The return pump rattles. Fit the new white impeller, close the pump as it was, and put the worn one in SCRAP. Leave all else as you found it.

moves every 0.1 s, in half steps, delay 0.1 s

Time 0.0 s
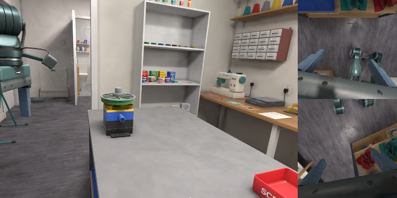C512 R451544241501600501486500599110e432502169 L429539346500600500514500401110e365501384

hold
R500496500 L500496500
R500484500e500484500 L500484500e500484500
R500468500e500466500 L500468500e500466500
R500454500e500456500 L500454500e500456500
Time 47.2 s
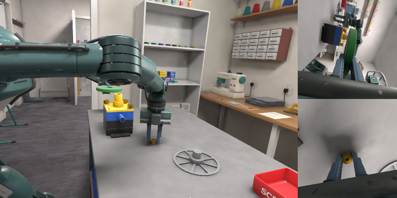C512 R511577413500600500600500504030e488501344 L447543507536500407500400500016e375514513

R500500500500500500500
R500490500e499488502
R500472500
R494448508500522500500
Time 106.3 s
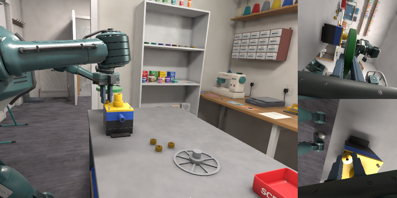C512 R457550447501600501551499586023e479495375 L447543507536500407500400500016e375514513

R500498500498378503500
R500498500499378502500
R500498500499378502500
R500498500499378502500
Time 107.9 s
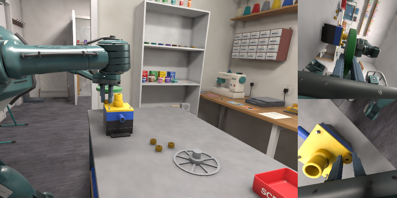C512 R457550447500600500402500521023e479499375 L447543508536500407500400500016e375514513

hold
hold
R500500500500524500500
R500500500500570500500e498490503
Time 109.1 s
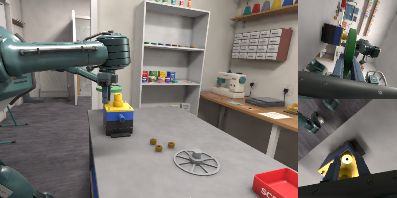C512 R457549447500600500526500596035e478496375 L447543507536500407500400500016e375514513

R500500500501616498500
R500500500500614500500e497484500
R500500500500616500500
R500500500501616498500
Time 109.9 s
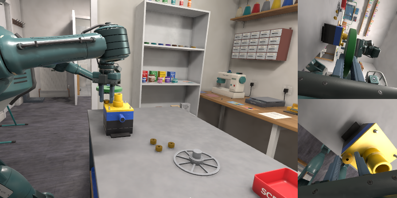C512 R457550447500600500595500470035e478491375 L447543508536500407500400500016e375514513

R500500500501616498500
R500500500500616500500
R500500500500616500500
R500500500500616500500
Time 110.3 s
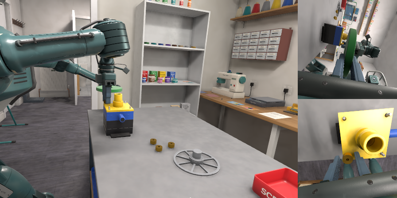C512 R457550447500600500540500408035e477489375 L447543508536500407500400500016e375514513

R498500499500590500465
R500500500500544500500
hold
hold
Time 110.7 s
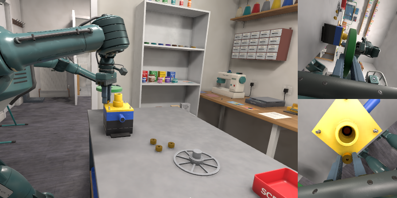C512 R457550447500600500479500402023e477487375 L447543507536500407500400500016e375514513

R500498500500474500500
R500498500500428500500
R500498500500396500500
R500498500500386500500e502508501
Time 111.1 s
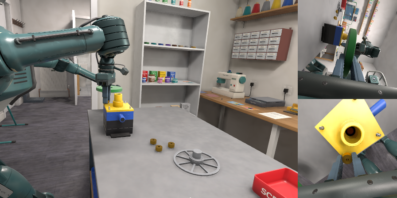C512 R457550447500600500513500401023e477488375 L447543508536500407500400500016e375514513

R500498500500386500500
R500498500500384500500
R500498500499384502500
R500498500499384502500
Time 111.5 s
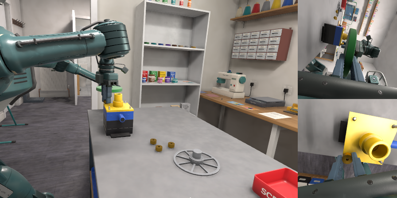C512 R457550447500600500577500436023e478490375 L447543508536500407500400500016e375514513

R500498500499384502500
R500498500500384503500
R500498500500384503500
R500498500499384502500
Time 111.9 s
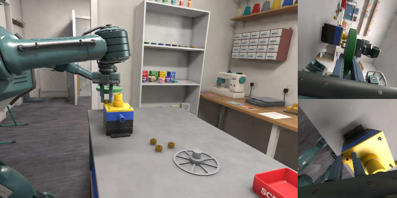C512 R457550447500600500596500526023e478494375 L447543508536500407500400500016e375514513

R500498500499384502500
R500498500499384502500
R500498500499384502500
R500498500499384502500
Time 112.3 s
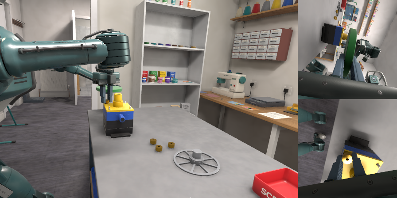C512 R457550447501600500543499590023e479496375 L447543508536500407500400500016e375514513

R500498500498386503500
R500498500498384503500e500502500
R500498500499384502500
R500498500500384500500
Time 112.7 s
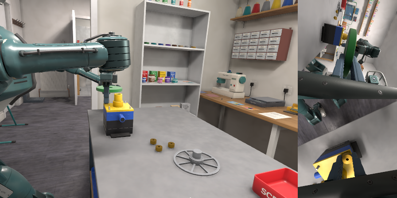C512 R457549447500600500470500595023e479497375 L447543508536500407500400500016e375514513

R500498500500384500500
R500498500499384502500
R500498500499410502500
R500498500500456500500
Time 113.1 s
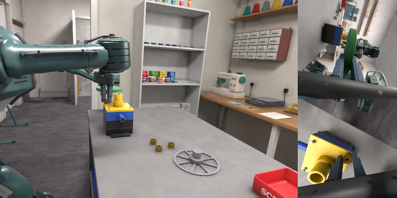C512 R457549447500600500408500540023e479499375 L447543508536500407500400500016e375514513

R500498500500488500500
hold
hold
R500498500500500500512
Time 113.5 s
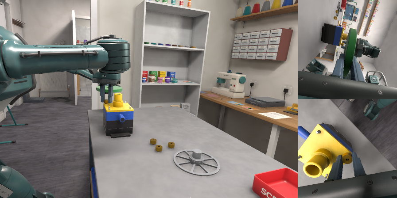C512 R457549447500600500402500521023e479499375 L447543508536500407500400500016e375514513

hold
hold
hold
R500502500500526500500
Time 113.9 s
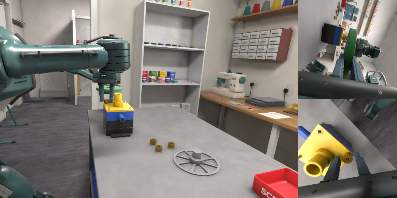C512 R457549447500600500402500521035e479499375 L447543508536500407500400500016e375514513

R500502500500572500500
R500500500500604500500
R500500500500614500500
R500500500500616500500
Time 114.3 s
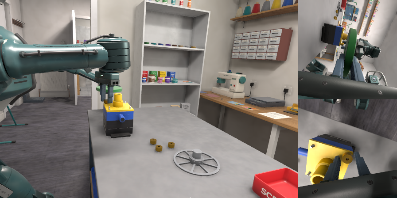C512 R457549447500600500428500569035e479498375 L447543508536500407500400500016e375514513

R500500500501616498500
R500500500500614497500
R500500500498614499500e497486500
R500500500500616500500
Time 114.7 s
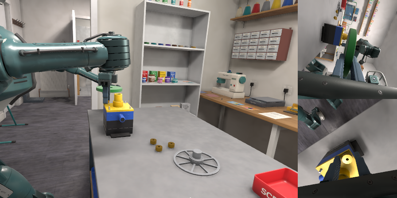C512 R457549447500600500516500599035e479496375 L447543507536500407500400500016e375514513

R500500500501616498500
R500500500501616498500
R500500500500616500500
R500500500500616500500
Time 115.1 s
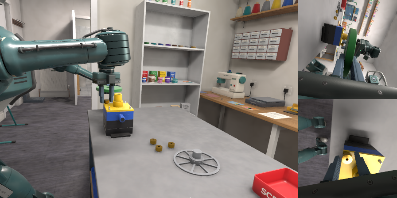C512 R457549447500600500579500561035e478495375 L447543507536500407500400500016e375514513

R500500500500616500500
R500500500501614498500
R500500500501614498500
R500500500500616500500e496478499
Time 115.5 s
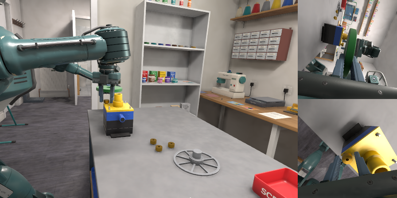C512 R457549447500600500596500471035e478492375 L447543508536500407500400500016e375514513

R500500500500616500500
R500498500498616499500
R500500500498616499500
R500500500500616500500
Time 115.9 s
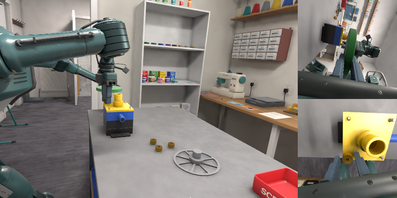C512 R457549447500600500540500408035e477488375 L447543508536500407500400500016e375514513

R500500500501616498500
R500500500500590500465
R500498500500544500500
R500500500
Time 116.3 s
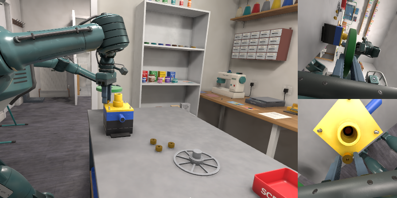C512 R457549447500600500480500402026e476486375 L447543507536500407500400500016e375514513

hold
R500500500500500500500
hold
R500500500500474500500
R500500500500428500500
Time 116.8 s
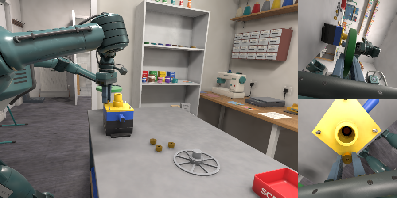C512 R457549447500600500486500401023e476486375 L447543507536500407500400500016e375514513

R500500500500396500500
R500500500500386500500
R500500500499386502500
R500500500499384502500
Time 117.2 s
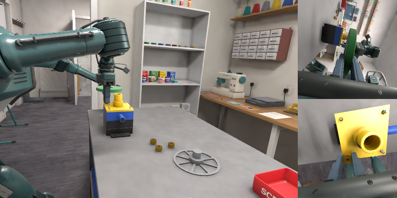C512 R457549447500600500553500415023e477488375 L447543508536500407500400500016e375514513

R500500500499384502500
R500500500499384502500
R500500500499384502500
R500500500500384503500
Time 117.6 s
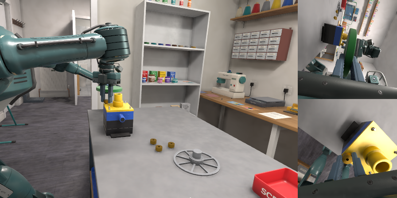C512 R457549447501600500600499495023e478492375 L447543508536500407500400500016e375514513

R500500500500384503500
R500500500500384503500
R500500500499386502500
R500500500499386502500
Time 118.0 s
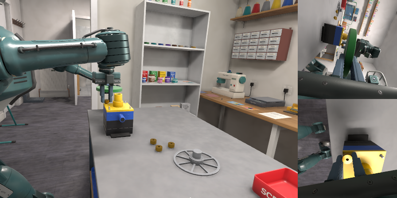C512 R457549447501600500570499572023e478495375 L447543507536500407500400500016e375514513

R500500500499384502500
R500500500499384502500
R502500501499384502500
R502500501499384502500
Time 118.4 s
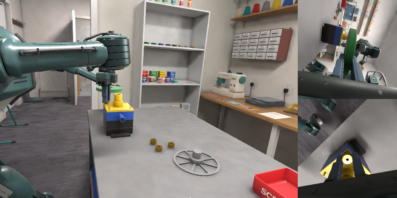C512 R457549447501600501491499600023e479497375 L447543507536500407500400500016e375514513

R502500501499384502500
R502500501499384502500
R502500501499384502500
R502500501499384502500
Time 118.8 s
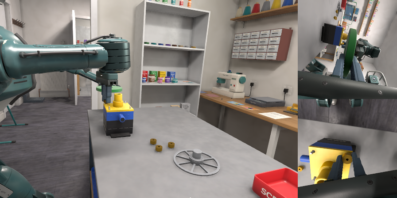C512 R457549447500600500426500567023e479499375 L447543507536500407500400500016e375514513

R502500501500410500500
R502500501500456500500
hold
hold
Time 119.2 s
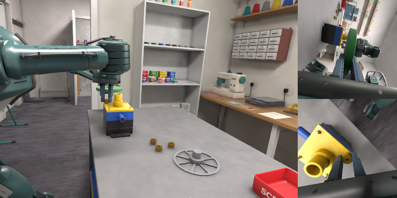C512 R457549447500600500402500521023e479500375 L447543507536500407500400500016e375514513

R500500503500500500512
Re498492503
hold
hold
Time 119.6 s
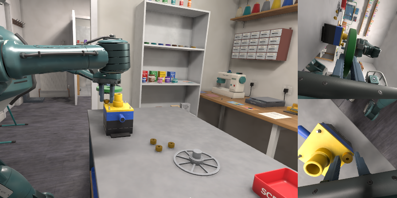C512 R458549447500600500402500521035e479499375 L447543508536500407500400500016e375514513

R500500497500508500500
R500500497500548500500
R500500500500592500500
R500500500500612500500
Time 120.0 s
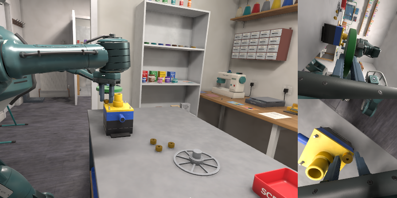C512 R457549447500600500410500543035e479498375 L447543507536500407500400500016e375514513

R500500500500616500500
R500500500500614497500
R500500500500614497500
R499500502500616500500
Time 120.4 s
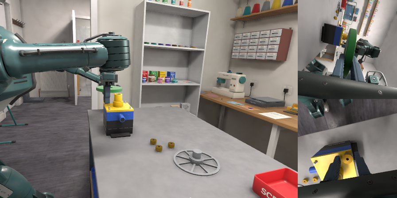C512 R457549447501600500473500596035e479497375 L447543507536500407500400500016e375514513

R500500500500616500500
R500500500500616500500
R500500500501616498500
R500500500501616498500e498484499
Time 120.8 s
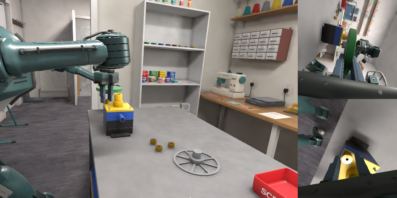C512 R457549447500600500555500583035e479496375 L447543508536500407500400500016e375514513

R500500500500616500500
R500500500500616500500
R500500500498616499500
R500500500498616499500
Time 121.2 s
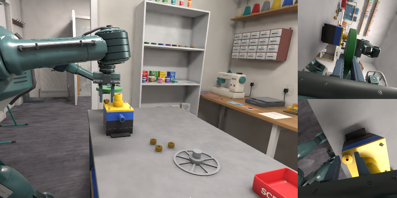C512 R457549447500600500600500502035e478493375 L447543508536500407500400500016e375514513

R500500500501616498500
R500500500501614498500
R500500500500614500500
R500500500498616499500
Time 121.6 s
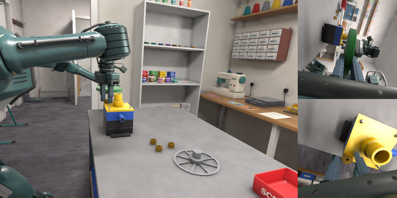C512 R457549447500600500567500426035e478490375 L447543507536500407500400500016e375514513

R500500500498616499500
R500500500501616498500
R500500500501608498465e494478498
R500498500500568500500
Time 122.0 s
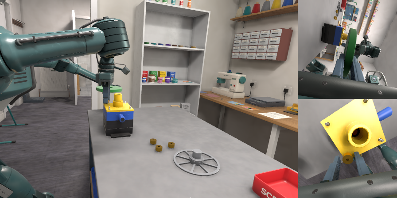C512 R457549447500600500490500401032e477487375 L447543507536500407500400500016e375514513

R500500500500526500500
R500500500500504500500
R500500500500490500500
R500500500500450500500
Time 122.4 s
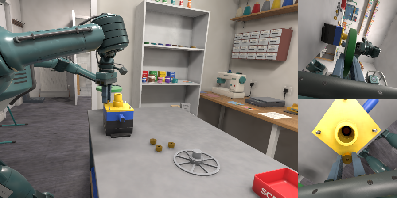C512 R457549447500600500481500402023e476486375 L447543508536500407500400500016e375514513

R500500500500406500500
R500500500499384502500
R500500500499378502500
R500500500499378502500
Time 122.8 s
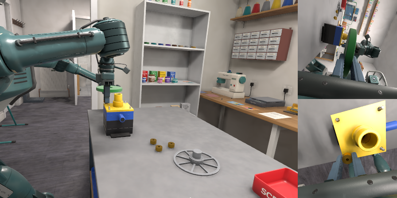C512 R457549447500600500546500411023e477488375 L447543508536500407500400500016e375514513

R500500500499378502500
R500500500499378502500
R500500500500380503500
R500500500500380503500
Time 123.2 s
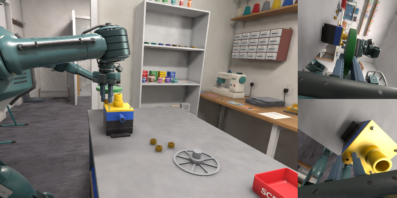C512 R457549447501600500600499491023e478493375 L447543508536500407500400500016e375514513

R500500500499378502500
R500500500499378502500
R500500500499378502500
R500500500499378502500
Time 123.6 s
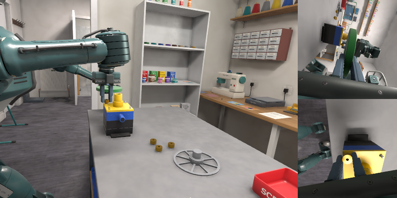C512 R457549447501600500569499573023e478495375 L447543507536500407500400500016e375514513

R500500500499378502500
R500500500498380503500
R500500500498380503500e500502500
R502500501499378502500
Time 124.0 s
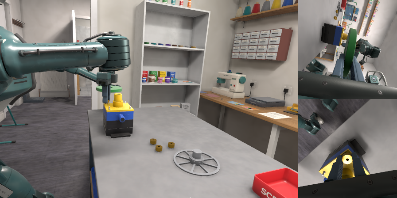C512 R457549447500600501498499600023e479497375 L447543507536500407500400500016e375514513

R502500501500378500500
R502498501499378502500
R502496501499378502500
R500494500500378500500
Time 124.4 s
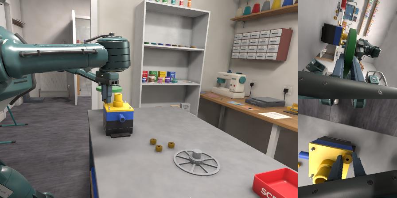C512 R457549447499600500414500551023e479498375 L447543508536500407500400500016e375514513

R500494500501386498500
R500496500500428500500
hold
hold
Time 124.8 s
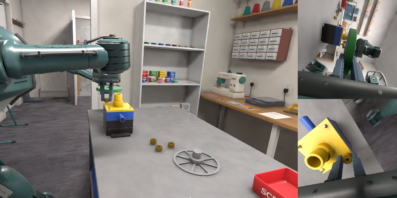C512 R458548447500600500400500499023e479499375 L447543507536500407500400500016e375514513

R499500502500500500500
hold
R500498500
R500490500
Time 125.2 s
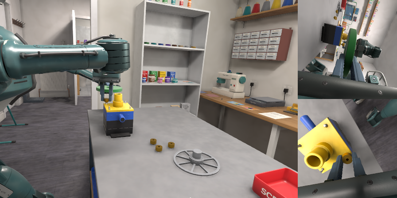C512 R457548447500600500400500499023e479499375 L447543507536500407500400500016e375514513

R501476498500506500500
R506450492500530500500
R512430479500558500500 L501498496
R530438447500582500500 L508492481
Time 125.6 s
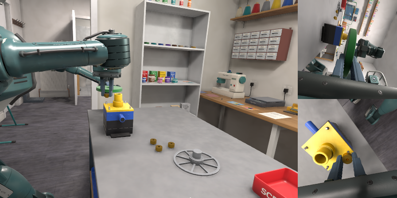C512 R458540446500600500401500514023e479496375 L447543507536500407500400500016e375514513

R548464414498598499500 L515486464
R560502398500606500500 L523478443
R558532397500606500500e532508385 L527472426e482466505
R556552400498606499500e523518387 L533466415
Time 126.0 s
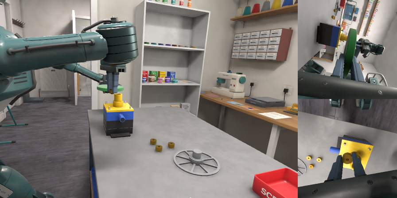C512 R469536428500600501435499576023e485492358 L451540498536500407500400500016e372511514

R556558403498606499500e514522393 L536464408
R556562403500606500500e506526394 L538466402
R556560403500606500500 L539470400
R555562402498606499500 L539478403
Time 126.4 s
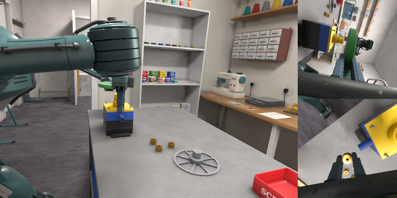C512 R482550404500600501518499598023e488498329 L460532475536500407500400500016e371503514

R554560403498606499500 L537486406
R553558408500604500500 L533490415
R551556411500598500500 L529496425
R545554422498588499500 L523510440
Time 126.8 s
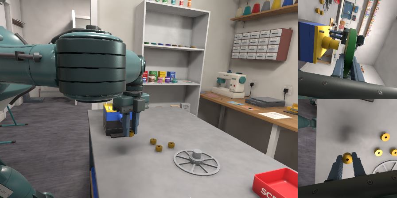C512 R494563384500600501581500558023e483504309 L467530456536500407500400500016e377502512

R539550434498576499500e477512452 L517522458
R527546451498564499500 L509530480
R520544468500550500500 L502530494
R510540482500528500500 L500526500
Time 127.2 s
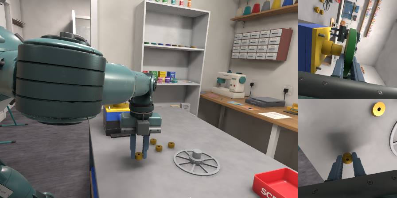C512 R500572373500600500599500517023e480506302 L469535450536500407500400500016e381505511

R505532493 L500518500
R500518500 L500508500
R499506502500500500500
hold
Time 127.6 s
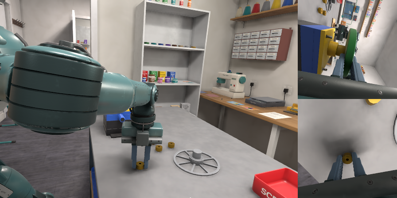C512 R501577372500600500600500509023e479509301 L469538450536500407500400500016e381507511

hold
R497504500500500500512
hold
hold
hold
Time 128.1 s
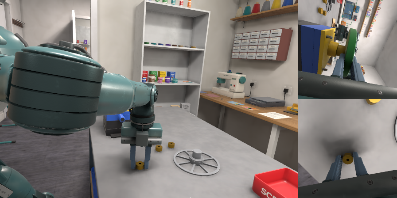C512 R501578372500600500600500508033e479509301 L469538450536500407500400500016e381507511

R502488501 L500508500
R502470501 L500520500
R495450514500498500517 L500526500
R486434534500494500500 L500524500e507506497
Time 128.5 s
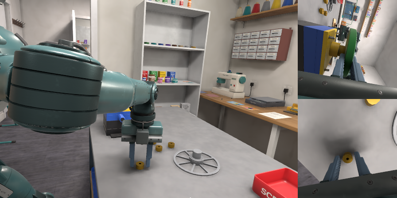C512 R501573372500600500600500509035e479507301 L469540450536500407500400500016e382509511

R476426559500490500500e520472541 L500518500
R466428579499488502500e529468567
R462430593500488500500e530468580 L500502500500500500514
R459434596500490500500e525468589
